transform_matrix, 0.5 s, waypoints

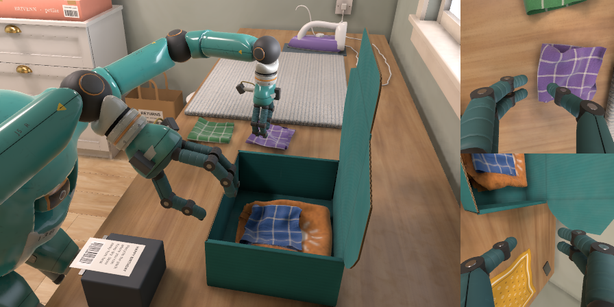R 591 -178 1003, 77 1 -64, 64 2 77, 60, tips 0 -39 145, 12 38 147, -12 38 147. L 587 382 828, 1 4 -100, 19 98 4, 28, tips 0 23 145, 12 -22 146, -12 -22 146. Base. Camera 728 -644 1382, -20 83 -53, 97 23 0
right matrix: -0.018 0.644 0.765 0.591 1.000 0.015 0.011 -0.178 -0.005 0.765 -0.644 1.003; gripper: 0.060; thumb: 0.000 -0.039 0.145; index: 0.012 0.038 0.147; middle: -0.012 0.038 0.147
left matrix: -0.982 0.189 0.005 0.587 0.189 0.981 0.043 0.382 0.003 0.044 -0.999 0.828; gripper: 0.028; thumb: 0.000 0.023 0.145; index: 0.012 -0.022 0.146; middle: -0.012 -0.022 0.146
base: 0.000 0.000 0.000

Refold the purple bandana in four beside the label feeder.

right matrix: -0.018 0.644 0.765 0.591 1.000 0.015 0.011 -0.179 -0.005 0.765 -0.644 1.003
left matrix: -0.983 0.184 0.006 0.586 0.184 0.982 0.045 0.390 0.003 0.046 -0.999 0.815
